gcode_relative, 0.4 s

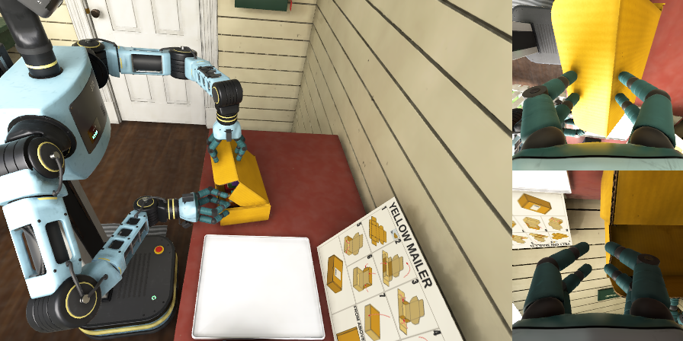R 454 -143 910, 99 10 -7, -10 99 -3, 20, tips 18 -19 130, 19 18 130, -19 18 130, -19 -17 130. L 471 6 979, 0 0 -100, 100 6 0, 55, tips 18 36 131, 19 -36 131, -19 -36 131, -19 36 131. Base. Camera 419 -695 1594, 15 70 -69, 99 -14 8

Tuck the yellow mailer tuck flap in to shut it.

T1 G91 G1 X38.5 Y-31.8 Z-1.9 A8.2 B24.9 C9.2 S29.4
T1 M100 (thumb) 0.0 -2.9 0.3
T1 M100 (index) 0.0 1.7 0.5
T1 M100 (middle) 0.0 2.1 0.3
T1 M100 (ring) 0.0 -2.5 0.3
T2 G91 G1 X0.3 Y-0.5 Z-0.2 A0.0 B0.0 C0.0 S56.0
